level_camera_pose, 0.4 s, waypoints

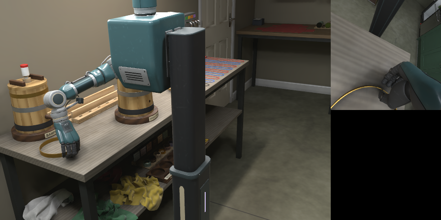R -413 658 1236, -24 94 25, 65 34 -68, 18, tips 15 29 125, 21 62 124, 4 64 125, -13 65 122, -28 66 109. Base. Camera 676, -2 37 93, 100 4 0
R397665559476594525565534432018t500500500i500500500m500500500r500500500l500500500 B500500500

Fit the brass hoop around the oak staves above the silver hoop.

R397665559476594525565535432007t500508500i500496501m500494501r500493500l500492500
